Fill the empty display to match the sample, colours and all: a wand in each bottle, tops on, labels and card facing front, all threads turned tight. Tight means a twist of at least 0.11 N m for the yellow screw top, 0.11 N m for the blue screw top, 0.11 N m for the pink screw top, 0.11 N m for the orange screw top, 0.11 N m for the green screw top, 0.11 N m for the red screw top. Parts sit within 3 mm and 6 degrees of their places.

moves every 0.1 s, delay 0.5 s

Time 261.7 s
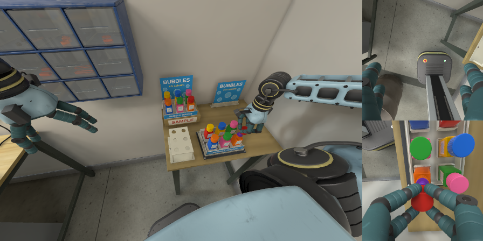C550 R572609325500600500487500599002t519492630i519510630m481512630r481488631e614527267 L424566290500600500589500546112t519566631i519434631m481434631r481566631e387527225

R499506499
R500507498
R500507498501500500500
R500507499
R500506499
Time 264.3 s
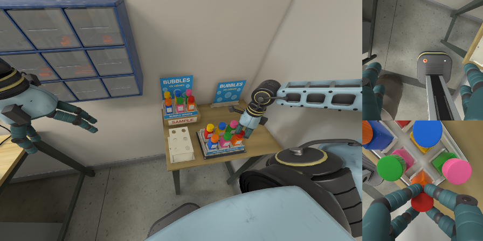C550 R570615325501600500568499573001t519492629i519509629m481512630r481488630e613527271 L424566290500600500589500546112t519566631i519434631m481434631r481566631e387527225

R500500499501572501500
R500500499501572500500
R500499499501573500500
R500500499501573500500
R499500499501573500500
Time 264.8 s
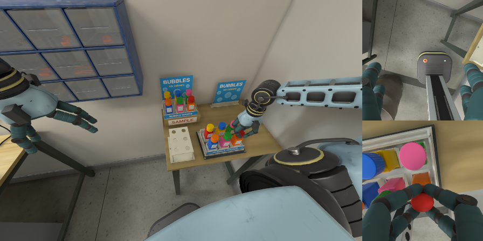C550 R570615325501600500598499479001t519492629i519509629m481512630r481489630e612525272 L424566290500600500589500546112t519566631i519434631m481434631r481566631e387527225

R500500499501573500500
R500500499501572500500
R500500499501572500500
R500500499501572500500
R500500499501573501500
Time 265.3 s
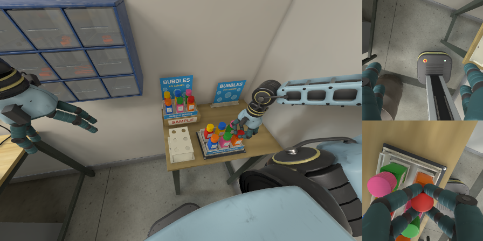C550 R570615325500600500532500405001t519492629i519509629m481512630r481489630e610522272 L424566290500600500589500546112t519566631i519434631m481434631r481566631e387527225

R500501499501573501500
R500500498501573501500
R500500499501573500500
R500500499500562500500t499506497i500489494m500487494r500514493
R500500499500541500500t499499499i500497498m500495497r500506497
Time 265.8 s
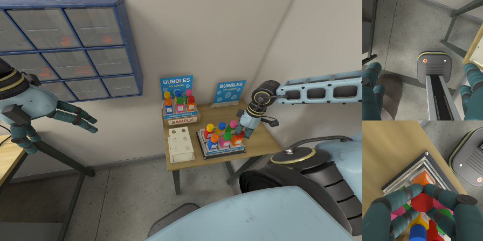C550 R570615325501600501436501423001t519492629i519509629m481512630r481488630e608518273 L424566290500600500589500546112t519566631i519434631m481434631r481566631e387527225

Rt499490501i500508501m500506500r500495500
Rt500487502i500512502m500510501r500491501
Rt500487502i500513502m500510502r500490501
Rt500490501i500508501m500506501r500491500
R500499499t500497500r500496500
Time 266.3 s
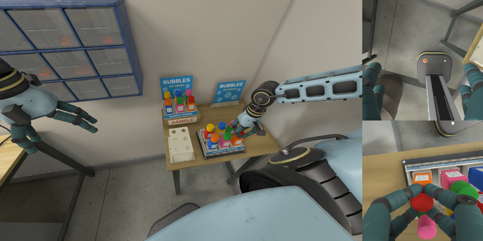C550 R570615325501600501400501505002t519492629i519509629m481512630r481488630e605514275 L424566290500600500589500546112t519566631i519434631m481434631r481566631e387527225

R500498499t500501500i500501500r500499500
R500497499500489500500r500501500
R500497499500468500500
R500498499500447500500r500501500
R500499499499434500500
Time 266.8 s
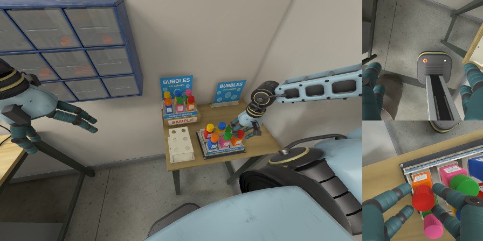C550 R570616325501600501401501511030t519476631i519522631m481522631r481477631e605514275 L424566290500600500589500546112t519566631i519434631m481434631r481566631e387527225

R500499499499429499500
R500499499499428499500
R499499499500427499500
R499499498500427500500
R500499498500427500500
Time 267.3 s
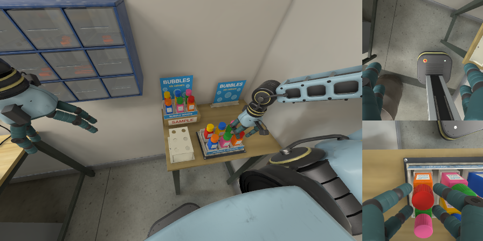C550 R570615325501600501407501464028t519478631i519522631m481522631r481478631e606516273 L424566290500600500589500546112t519566631i519434631m481434631r481566631e387527225

R500500498499428499500
R500500499499428499500
R500500499499428499500
R500499499500428500500
R500499499500427500500
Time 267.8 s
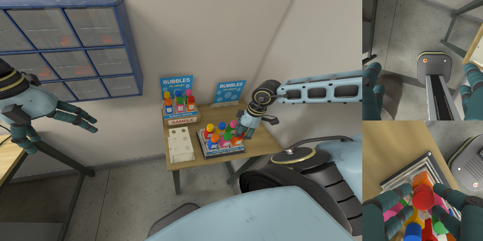C550 R570615325500600501483501402028t519478631i519522631m481522631r481478631e609519272 L424566290500600500589500546112t519566631i519434631m481434631r481566631e387527225

R500499499500427500500
R500499499500427499500
R500499499499428499500
R500499499499428499500
R500500499499428499500
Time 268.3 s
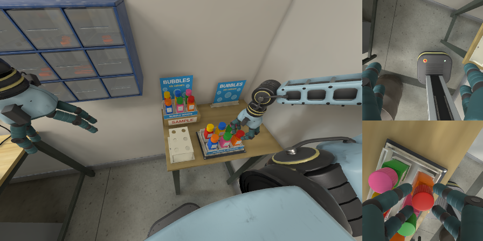C550 R570615325501600500575500434028t519478631i519522631m481522631r481478631e611522272 L424566290500600500589500546112t519566631i519434631m481434631r481566631e387527225

R500500499500427500500
R499499499500427500500
R499499499499428500500
R500499498499428499500
R500500498499428499500
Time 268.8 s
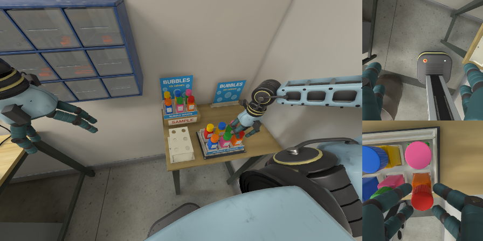C550 R570615325502600500595499531028t519478631i519522631m481522631r481478631e612524272 L424566290500600500589500546112t519566631i519434631m481434631r481566631e387527225

R500499499499438499500t500505500i500495500m500496500r500504500
R500499499500459500500
Rt500505500i500495500m500496500r500504500
R500500499500494500500t500505500i500495500m500496500r500504500
Rt500505500i500495500m500496500r500504500
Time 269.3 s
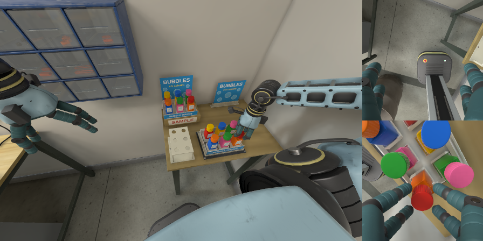C550 R570615325501600501523499597028t519478631i519522631m481522631r481478631e613526271 L424566290500600500589500546112t519566631i519434631m481434631r481566631e387527225

Rt500505500i500495500m500496500r500504500
Rt500504500i500495500m500496500r500504500
Ri500499500m500496500r500504500
Rt500502499i500497499m500498499r500502499
R500500499t500506497i500490496m500491496r500509496
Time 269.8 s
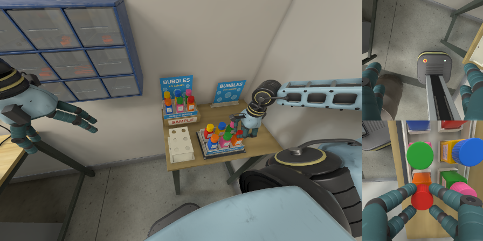C550 R570615325501600501487499599013t519486631i519515631m481516631r481484631e613526271 L424566290500600500589500546112t519566631i519434631m481434631r481566631e387527225

R500501499t500508496i500486494m500488495r500512495
Ri500488495
Ri500490496
Rr500511496
R500501499
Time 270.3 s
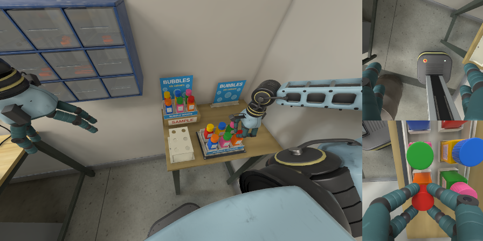C550 R570615325502600501487499599006t519490631i519512631m481513631r481486631e613526271 L424566290500600500589500546112t519566631i519434631m481434631r481566631e387527225

hold
R500501499
Rt499507498i500488495m500488495r500512495
R500501499500510500500t499508497i500487494m500486494r500513494
R500501499500532501500t499509496i500485493m500485493r500515493
R500500499501553501500
R500500499501567501500
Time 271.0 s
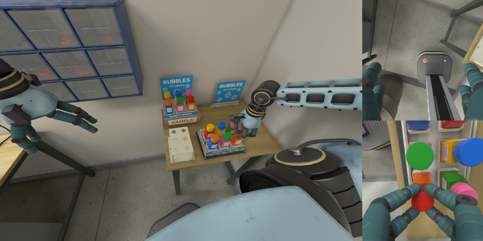C550 R570615325502600501487499599003t519491630i519510630m481512630r481488630e613527272 L424566290500600500589500546112t519566631i519434631m481434631r481566631e387527225

R500500499501572500500
R500500499501573500500
R500500499501573500500
R500500499501573501500
R500500499501574501500
R500500499501574501500
